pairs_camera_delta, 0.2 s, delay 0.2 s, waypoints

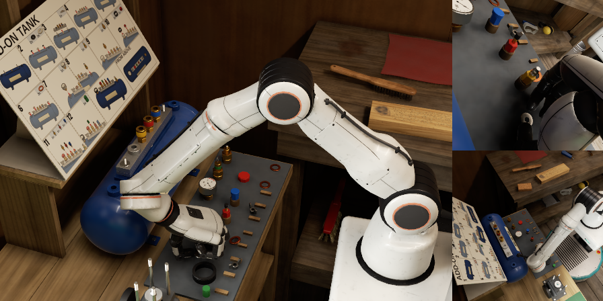R -64 257 1682, 0 78 62, 96 -18 23, 10, tips 24 44 154, 25 89 156, 9 62 105, -14 57 94, -30 56 84. Base. Camera 1263, 1 -78 -63

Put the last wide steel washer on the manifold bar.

position x=-1 y=+0 z=+1 rotation rx=-0.1 ry=-0.2 rz=+0.0 grip=-8 thumb thumb_x=+0 thumb_y=+5 thumb_z=+0 index index_x=+0 index_y=-7 index_z=+0 middle middle_x=+0 middle_y=+0 middle_z=+0 ring ring_x=+0 ring_y=+0 ring_z=+0 little little_x=+0 little_y=+0 little_z=-1 | base forward=+0 left=+0 turn_left=+0.0
